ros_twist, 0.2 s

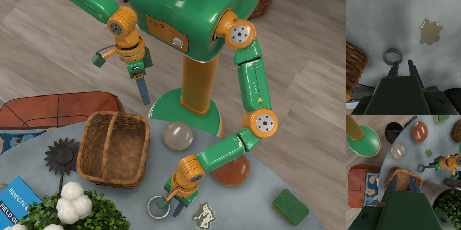R 291 33 252, 20 32 -93, 65 67 37, 31. L 481 239 60, 35 -3 -94, 12 99 1, 26. Camera 599 330 1122, -32 -21 -92, -55 84 -1

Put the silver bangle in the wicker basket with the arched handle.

right_twist: {linear: {x: 0.000, y: 0.000, z: 0.000}, angular: {x: 0.00, y: 0.00, z: 0.00}}
right_gripper: {position: 0.031}
left_twist: {linear: {x: 0.043, y: -0.023, z: -0.099}, angular: {x: 0.00, y: 0.00, z: 0.00}}
left_gripper: {position: 0.026}
